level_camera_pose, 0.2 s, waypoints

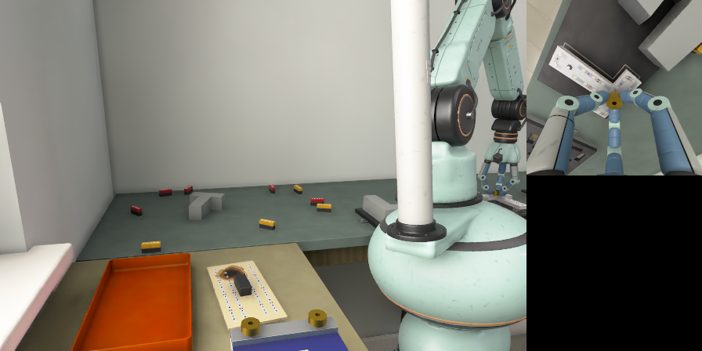R 716 331 1091, 0 100 0, -35 0 94, 19, tips 0 -18 146, 16 9 146, -14 9 146. Base. Camera 381, 0 25 97, 100 0 0
R679583523500600500465500594019t500500500i500500500m500500500 B500500500

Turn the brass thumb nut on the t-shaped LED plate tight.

R679583523500600500516500599004t500510495i487493493m513492492
